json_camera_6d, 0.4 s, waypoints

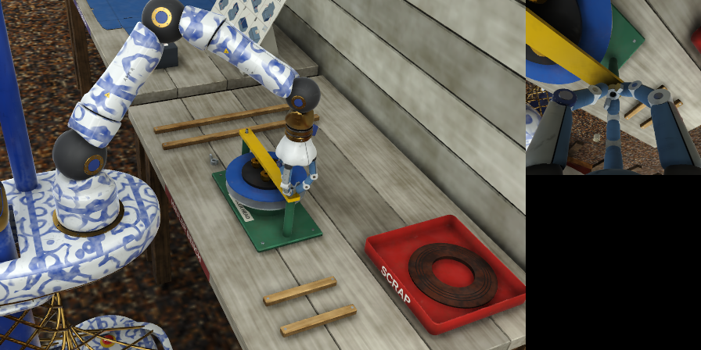R 69 31 1451, -6 79 61, 55 53 -64, 13, tips 0 -16 146, 14 7 146, -10 6 146. Base. Camera 1063, 6 -79 -61
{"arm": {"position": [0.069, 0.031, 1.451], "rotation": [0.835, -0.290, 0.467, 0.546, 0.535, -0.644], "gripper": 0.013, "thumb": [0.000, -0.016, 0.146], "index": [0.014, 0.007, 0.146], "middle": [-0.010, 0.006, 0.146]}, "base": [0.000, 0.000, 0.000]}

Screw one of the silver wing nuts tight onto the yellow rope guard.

{"arm": {"position": [0.069, 0.030, 1.453], "rotation": [0.965, 0.201, -0.168, -0.255, 0.571, -0.781], "gripper": 0.000, "thumb": [0.000, -0.003, 0.139], "index": [0.002, -0.005, 0.137], "middle": [-0.002, -0.003, 0.139]}, "base": [0.000, 0.000, 0.000]}
